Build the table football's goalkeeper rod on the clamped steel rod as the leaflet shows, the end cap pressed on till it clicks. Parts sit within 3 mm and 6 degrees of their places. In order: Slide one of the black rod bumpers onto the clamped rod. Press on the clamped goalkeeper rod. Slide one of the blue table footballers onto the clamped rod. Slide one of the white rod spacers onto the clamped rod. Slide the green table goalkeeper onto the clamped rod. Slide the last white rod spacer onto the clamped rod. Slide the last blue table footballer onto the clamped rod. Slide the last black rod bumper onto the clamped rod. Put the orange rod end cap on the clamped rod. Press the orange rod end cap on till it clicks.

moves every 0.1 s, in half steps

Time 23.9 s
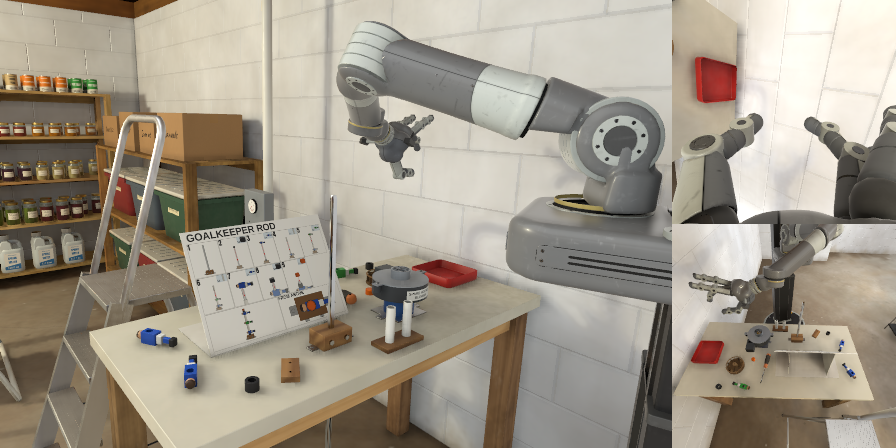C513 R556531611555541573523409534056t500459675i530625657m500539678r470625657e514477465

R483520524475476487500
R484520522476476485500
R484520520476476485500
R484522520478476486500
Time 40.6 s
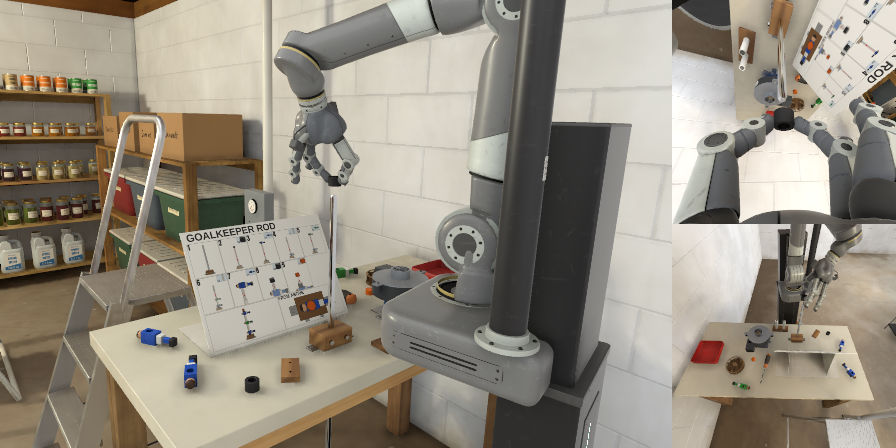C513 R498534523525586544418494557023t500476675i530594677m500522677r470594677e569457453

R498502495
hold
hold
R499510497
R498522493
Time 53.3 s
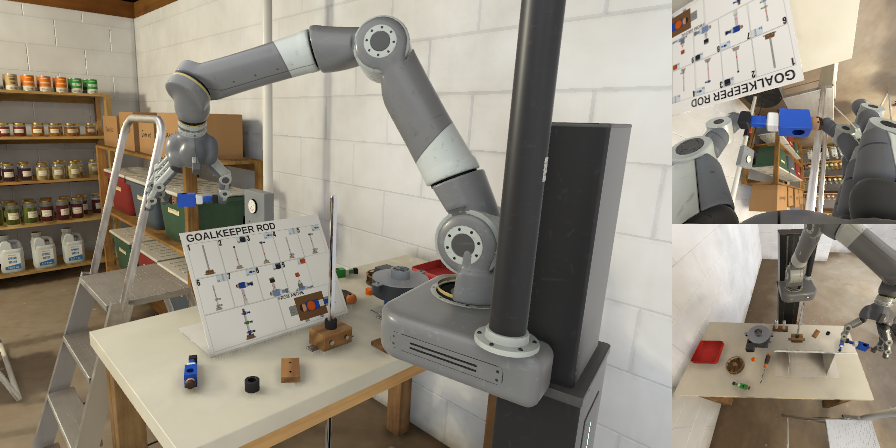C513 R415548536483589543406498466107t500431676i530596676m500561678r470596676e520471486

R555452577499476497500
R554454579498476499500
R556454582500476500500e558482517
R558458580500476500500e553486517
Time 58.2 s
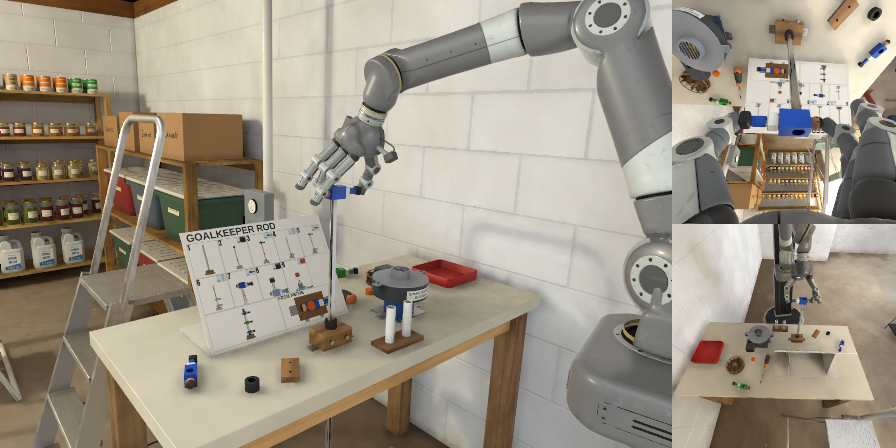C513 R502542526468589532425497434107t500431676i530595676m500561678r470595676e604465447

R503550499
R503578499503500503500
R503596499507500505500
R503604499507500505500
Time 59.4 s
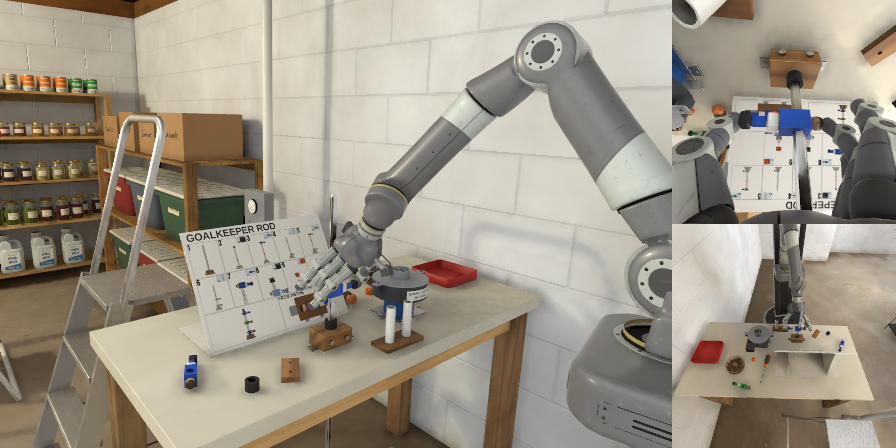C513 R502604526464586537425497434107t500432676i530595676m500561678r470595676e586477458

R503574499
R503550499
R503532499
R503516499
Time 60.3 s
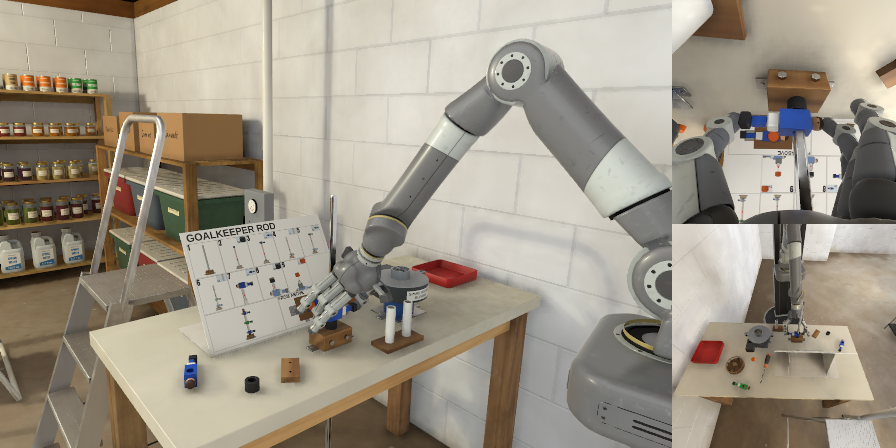C513 R503616526464586537425497434109t500431676i530595676m500562678r470595676e577482459

Rt500497500m500502500
Rt500497500m500503500
Rt500493500i500508496m500509500r500508496
Ri500517491m500511500r500517491
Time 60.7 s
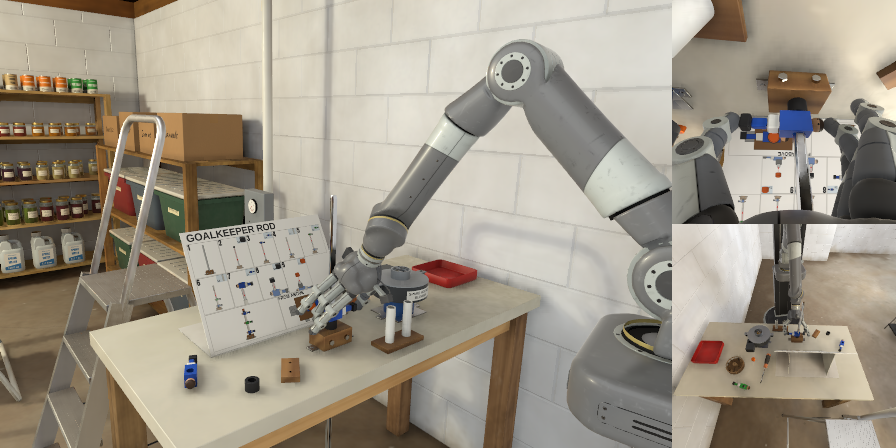C513 R503617526464586537425497434118t500427676i530597675m500567678r470597675e577483459

Rt500496500i500519489m500507500r500522486
R501492496t500500499i500516489
R507482492t500501500i500512491r500513490
R513472488i500509492
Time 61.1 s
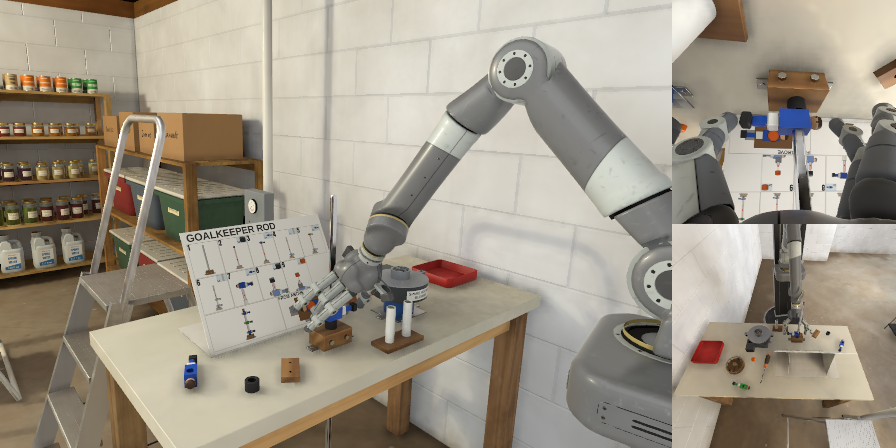C513 R503615525464586537425497433128t500424676i530618663m500574678r470619662e578481458

R513468488i500506495r500505496
R512474491r500502498
R506488496i500505496
Ri500503497
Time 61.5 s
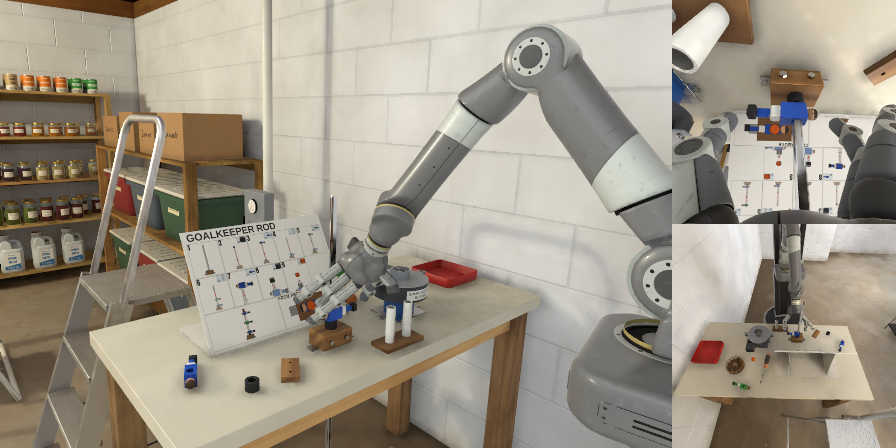C513 R506610523464586537425497433127t500424676i530623658m500574678r470624658e582477456

Rt500499500
hold
R503494499t500508500m500492500
R506486494t500512500m500488500
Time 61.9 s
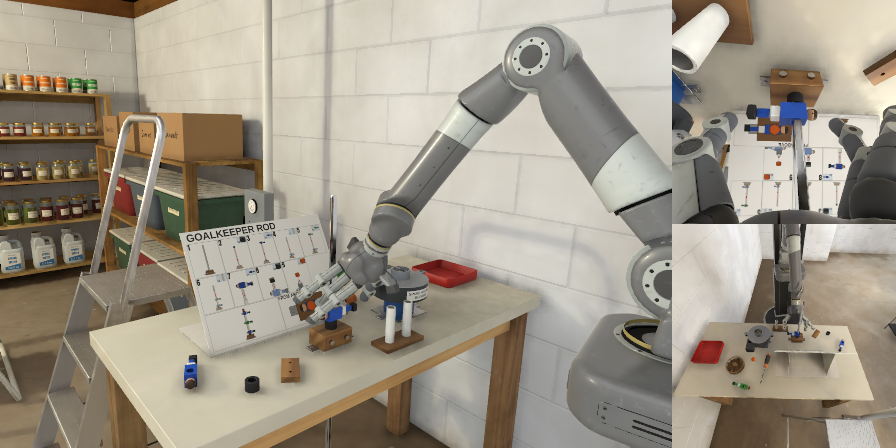C513 R506610523464586537425497433125t500425676i530625657m500573678r470624657e583477456

R510476489m500488500
R514470486t500507500m500488500
R518464485500498500500t500505500m500488500
R524456485t500505500m500488500
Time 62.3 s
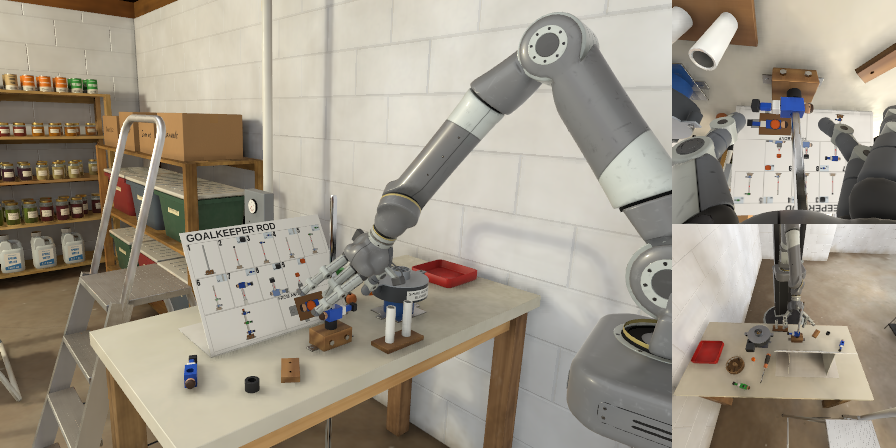C513 R509603520464586537426497433099t500435676i530625657m500557678r470624657e589473453

R533454486498496499500t500507500m500488500
R538456488496492499500t500509500m500488500
R544462495497488497500t500509500m500488500
R549470501497486497500t500509500m500488500e569488508
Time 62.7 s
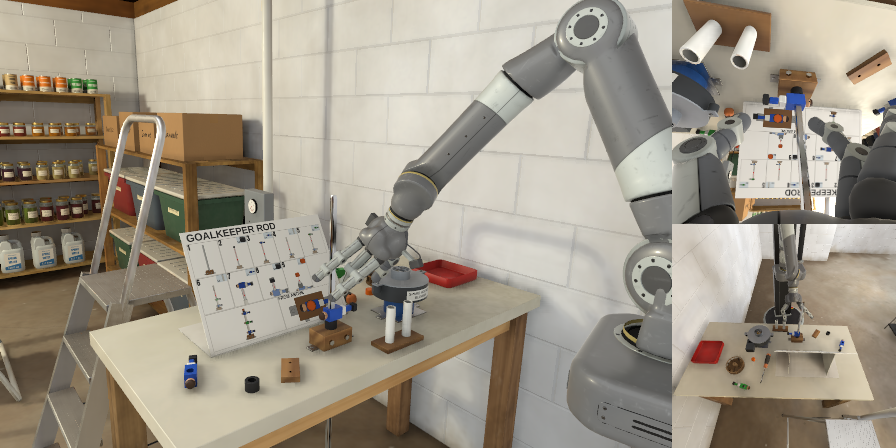C513 R517594517463586534430497429076t500443676i530625657m500542678r470624657e603468452

R550476508495484496500t500509500m500495500e563492508
R555482511495482496500t500511500m500495500e561496509
R555486513495480496500t500512500m500497500e559500513
R554490515495480496500t500512500e557504518
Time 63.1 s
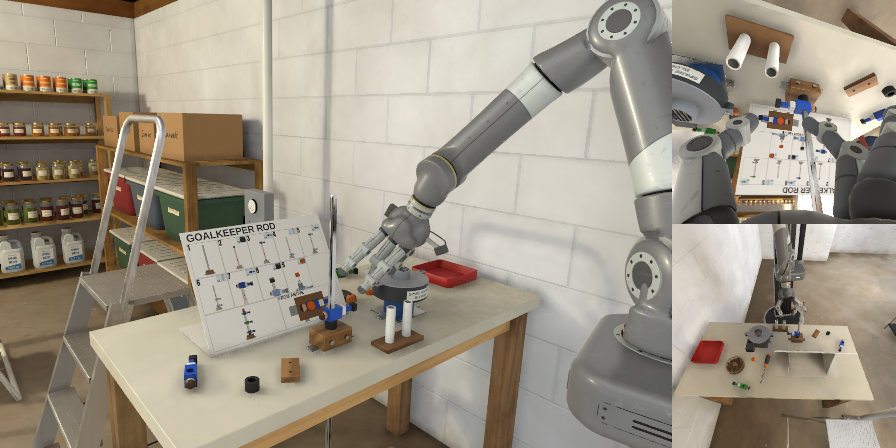C513 R529589519461588527440498420057t500455676i530625657m500535678r470624657e616466453

R553492519495480496500t500502499m500495499e556508522
R553494519495480496500t500508498i500495504m500485496r500496504e555510520
R553494517495480496500t500502499i500500501m500498499r500501500
R551496516495480496500t500510498i500497503m500492498r500497503
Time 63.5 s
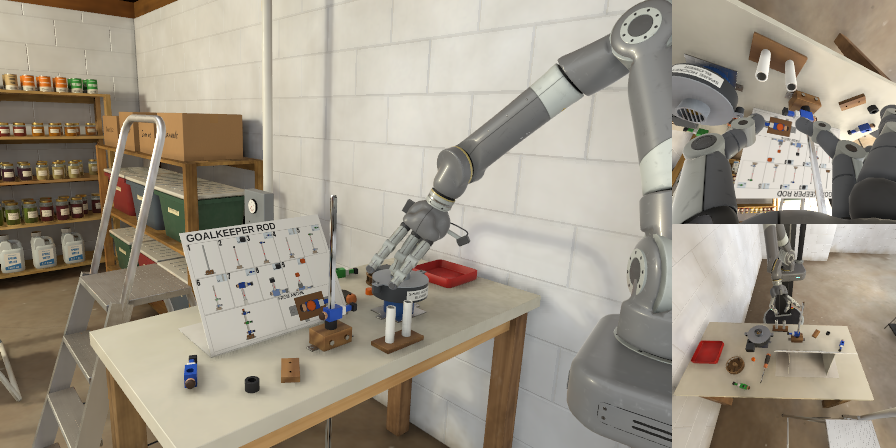C513 R541588523461590518453497412040t500462675i530622659m500525676r470623658e628468457

R551502518498480495500t500502501i500503498m500508502r500501499
R548510519498480495500
R539520516498482495500
R527536514498486495500r500503497
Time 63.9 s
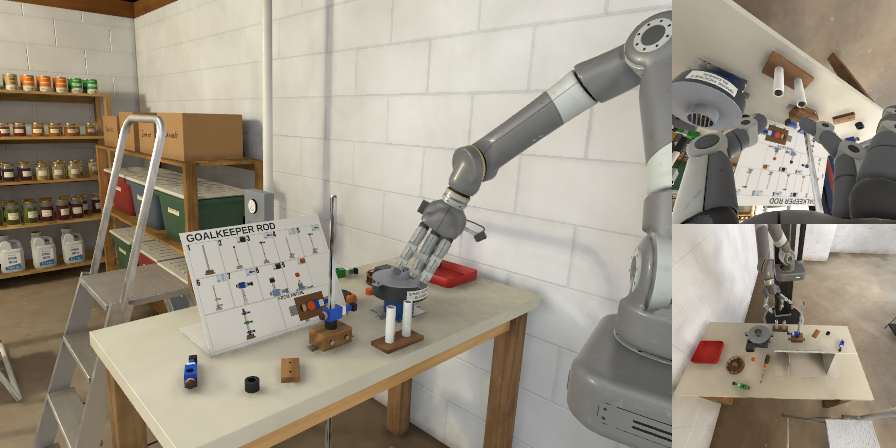C513 R551589526462592510466496406045t500464676i530625657m500532678r470623659e637472462

R513546511497490497500
R500544506
R495534502501498498500
R494526500
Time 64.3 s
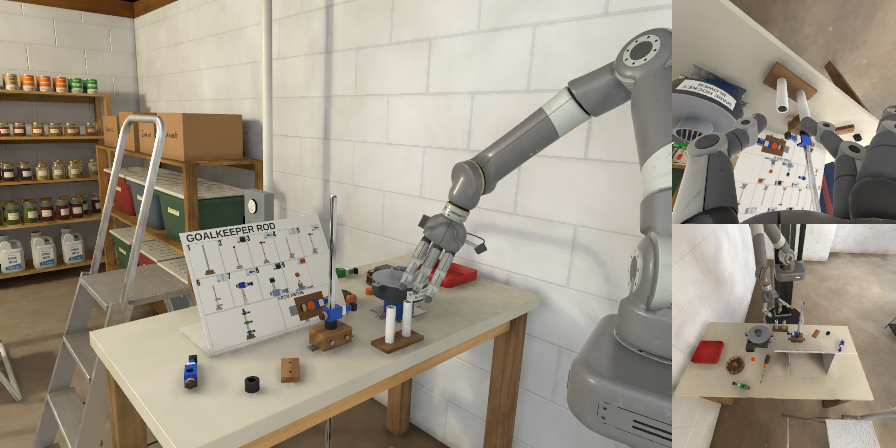C513 R552599528463593507471496404046t500464676i530625657m500533678r470622659e637477469

R495520502
R499514502
R497508501
R496504499
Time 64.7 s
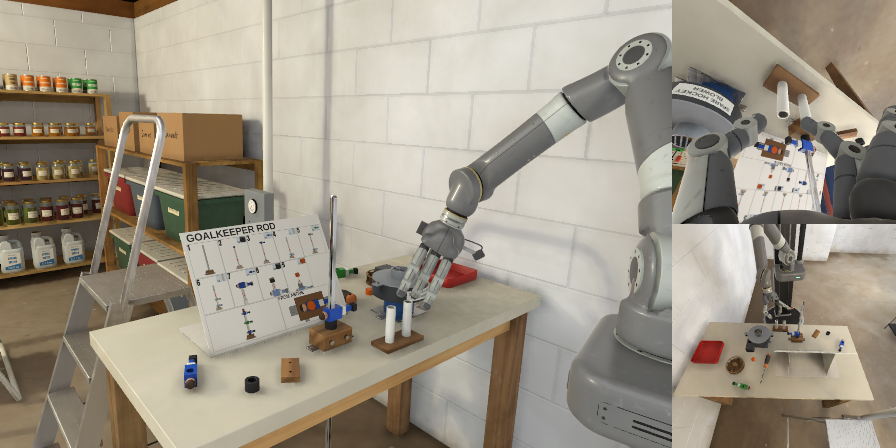C513 R551602528463593507471496404046t500464676i530625657m500533678r470622659e636478471

R498502499
hold
hold
R500500500
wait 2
R495512502t500505500m500495500r500502498
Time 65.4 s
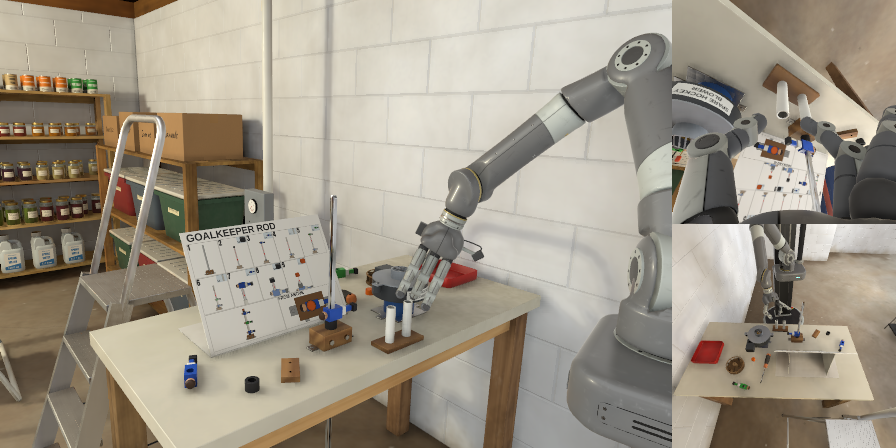C513 R551602528463593507471496404046t500464676i530625657m500533678r470622659e635478471

R489524502
R486532503t500505500
R486532503t500506498i500499501m500493498r500502498
R487530502t500501500i500500499m500499500r500503497
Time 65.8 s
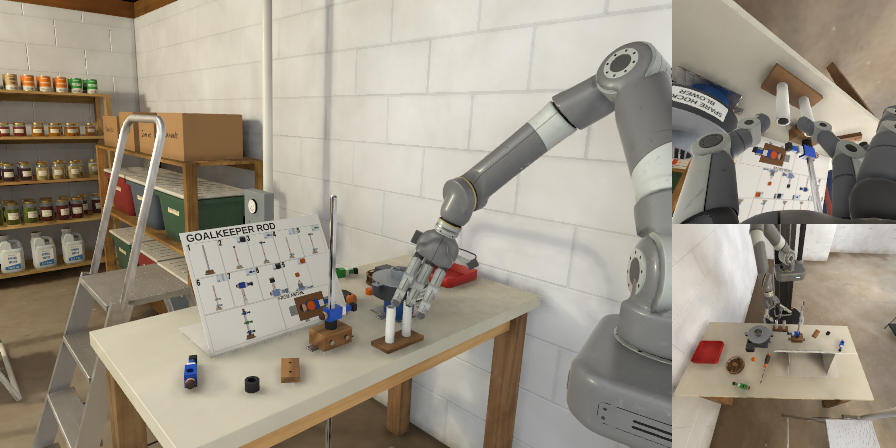C513 R548609529463593507471496404035t500470676i530625657m500527677r470621660e633482476

R489526502t500506498i500498502m500492498r500502498
R494516500t500499501i500501499m500502501r500505496
R497508501
Rt500498501r500504496
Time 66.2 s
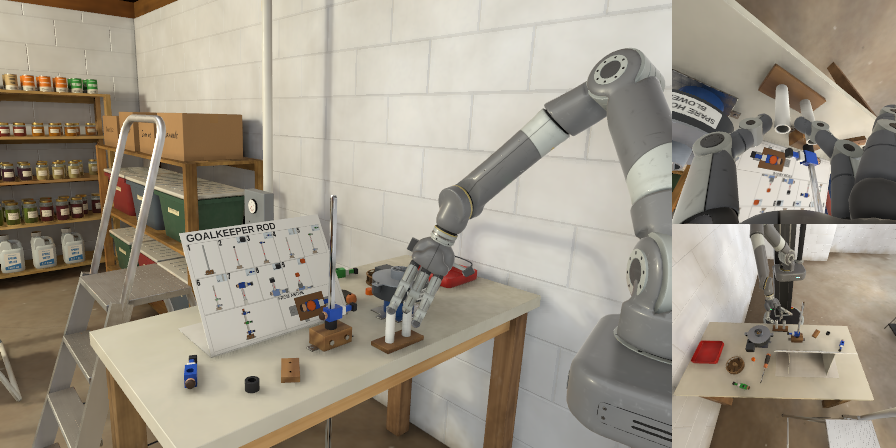C513 R547613529463593507471496404031t500471676i530623659m500526677r470624658e631484478

Rr500501499
R500500500
hold
Rt500504500i500502498m500496500
Rt500511500m500489500
Rt500506499i500501499m500492498r500498502
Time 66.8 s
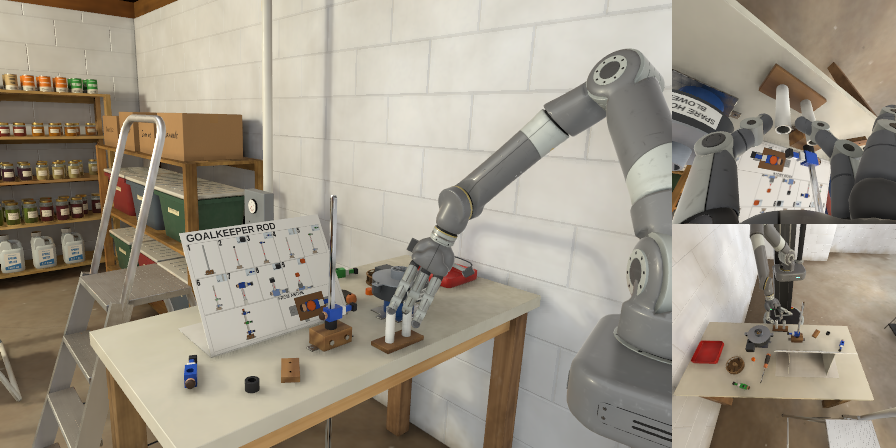C513 R547613529463593507471496404026t500474676i530623659m500523678r470625657e631484478

Rt500502500i500502498m500498500r500500499
Rt500503499m500495499r500499500
Rt500512496i500499500m500483494r500497502
Rt500520492i500496504m500471487r500496503
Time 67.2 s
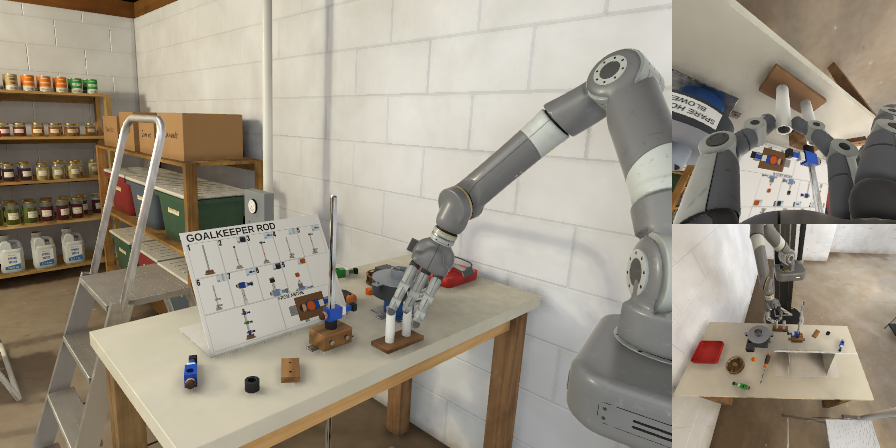C513 R547613529463593507471496404018t500478676i530621660m500519677r470619662e631484478

Rt500522490i500493506m500468484r500495504
R500496500t500522491i500493505r500495504
R500482500t500521491i500493505r500496502
R500466500i500493505r500497502
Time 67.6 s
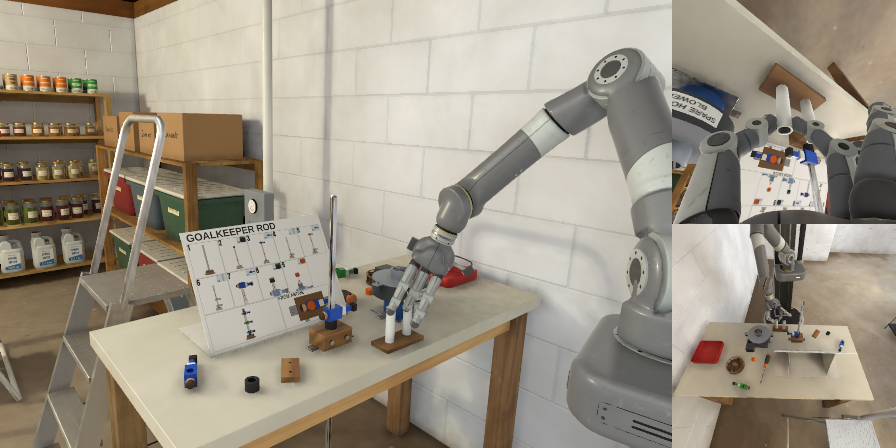C513 R547611529463593507471496404015t500480675i530612667m500518677r470610669e631483478

R500454500i500493505m500468484
R498448499r500494504
R492432497500502500500i500498501r500496503
R486418497499504502500i500501499
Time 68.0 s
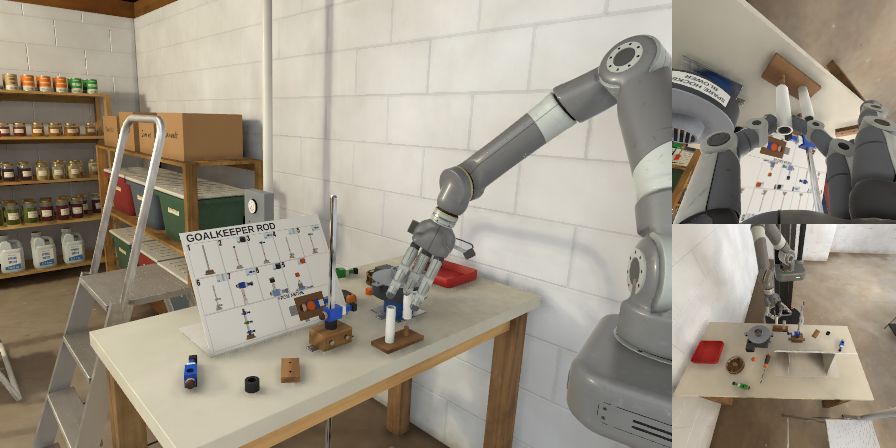C513 R546599529463593508470496405015t500480675i530606672m500518677r470606672e632478471

R476408496499506502500
R468406495500508500500i500498501r500502499
R462404495500508500500
R460404494498508499500i500496502
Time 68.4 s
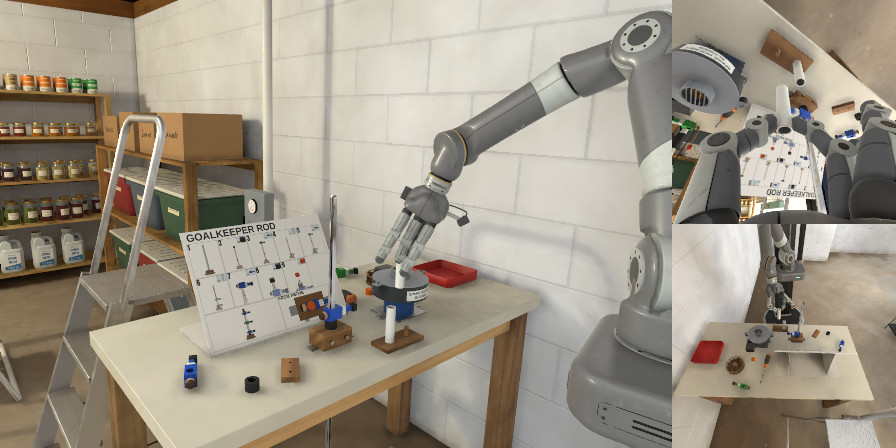C513 R539578528463592510465496406015t500480675i530605672m500518677r470606671e630470461

R460404494498510499500
R457404495500510500500i500497502
R458404493500510500500i500496502
R460406494500510500500
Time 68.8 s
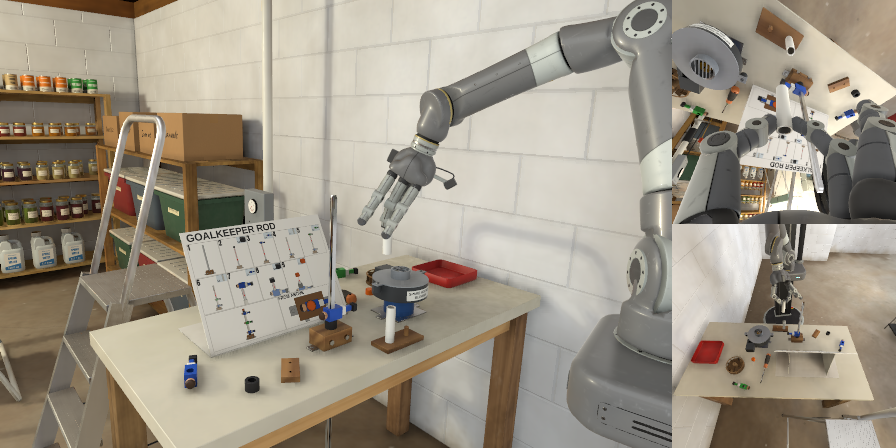C513 R530557527464593512458496409015t500480675i530601674m500518677r470606671e624466453

R457408495500510500500i500499500
R455406495500510500500i500498500
R455406495500510500500
R455408495500510500500i500496502
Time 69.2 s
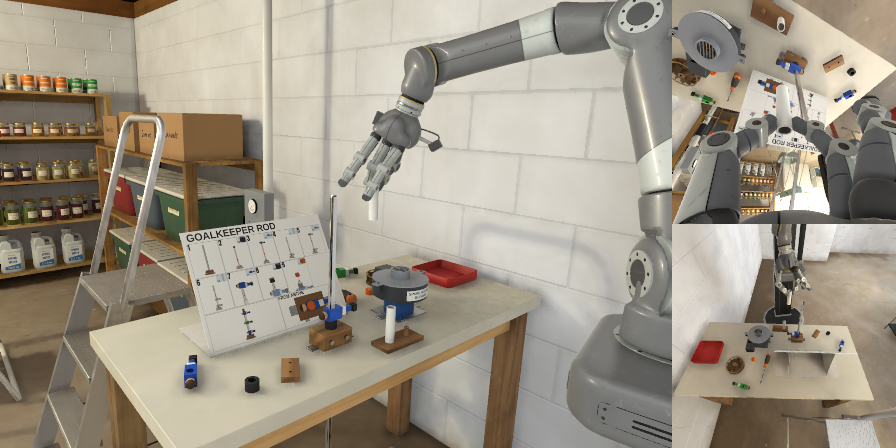C513 R521536525466593515451496413015t500480675i530598675m500518677r470606672e619465450

R451410493500510500500
R447412494500510500500
R439428493500510500500
R434446493500508500500
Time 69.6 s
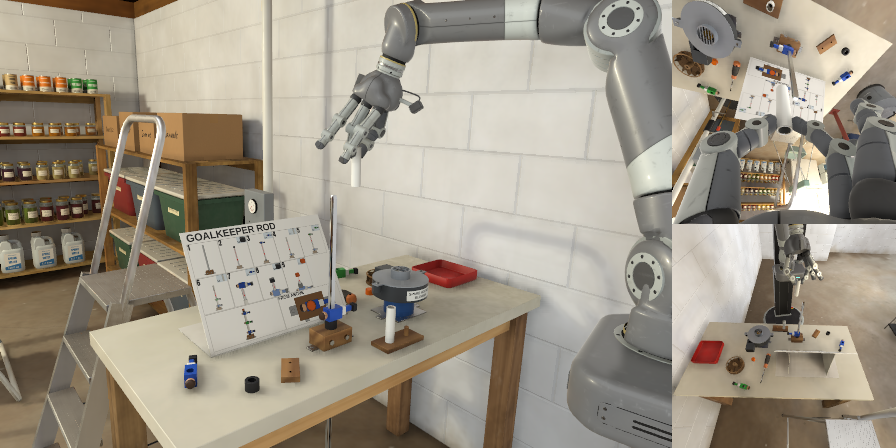C513 R509517524467593517444496417015t500480675i530595676m500518677r470606672e610467453

R443474494
R457496495502502501500
R476504496
R488504498
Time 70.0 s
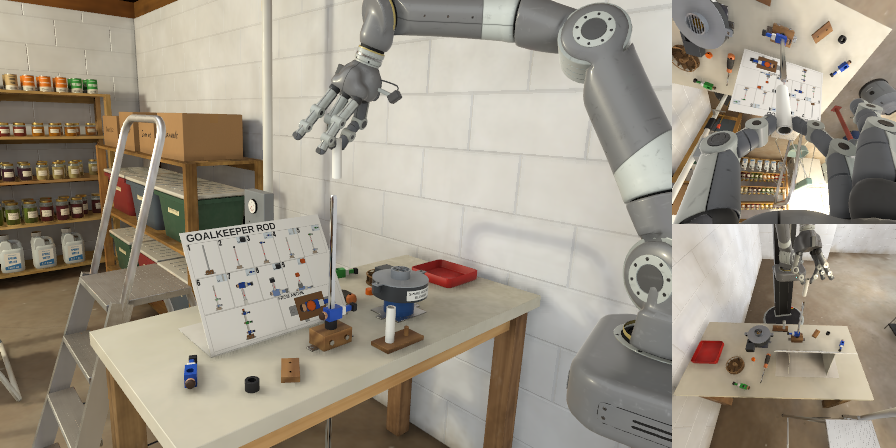C513 R499514522468593519442496418015t500480675i530595677m500518677r470606672e603470456

R496502501
hold
hold
hold
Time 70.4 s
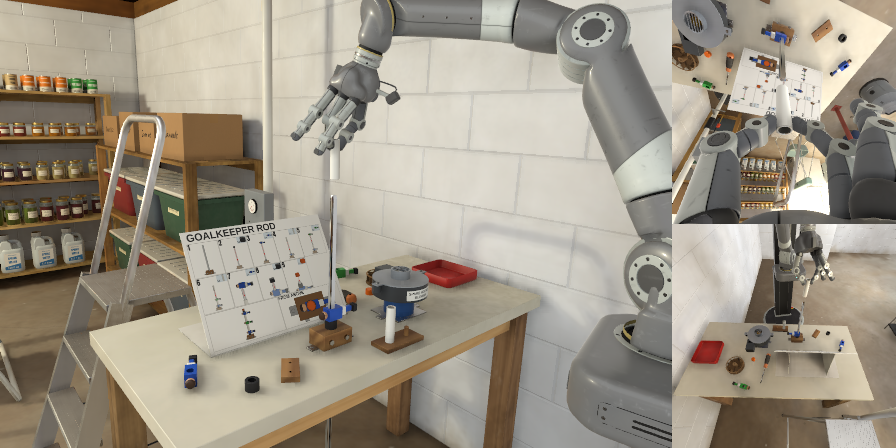C513 R499514522467593519443496418015t500480675i530595677m500518677r470606672e602470457

R500516500497500501500
R501532503497500503500
R501536503
R500530500
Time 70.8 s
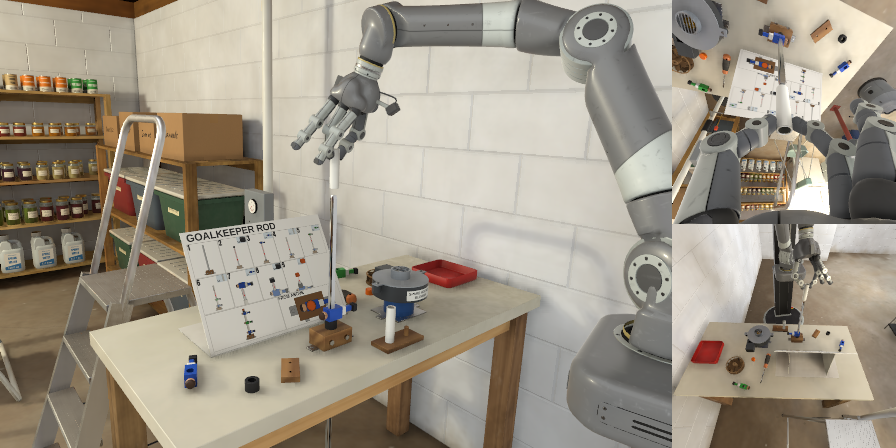C513 R499521523466592517443494418015t500480675i530595677m500518677r470606672e604470457

R501526498
R500524500
R502524501
R500530500
